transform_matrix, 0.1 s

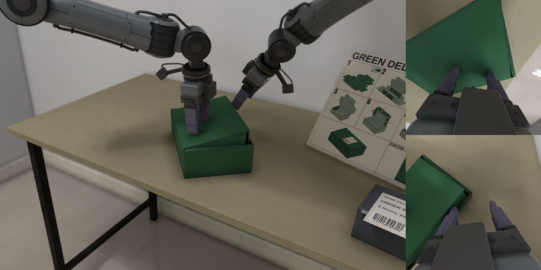R 437 12 117, 12 51 -85, 99 -5 11, 73. L 235 48 110, 7 -3 -100, -99 -11 -7, 67. Base. Camera -539 -381 522, 79 42 -45, 48 -88 2
right matrix: -0.015 0.993 0.116 0.437 0.857 -0.047 0.513 0.012 0.515 0.107 -0.851 0.117; gripper: 0.073
left matrix: 0.104 -0.992 0.074 0.235 -0.994 -0.107 -0.032 0.048 0.040 -0.071 -0.997 0.110; gripper: 0.067
base: 0.000 0.000 0.000

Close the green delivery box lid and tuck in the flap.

right matrix: 0.016 0.998 0.068 0.433 0.885 -0.046 0.464 0.016 0.465 0.053 -0.883 0.140; gripper: 0.037
left matrix: 0.106 -0.993 0.058 0.235 -0.994 -0.108 -0.024 0.050 0.030 -0.055 -0.998 0.106
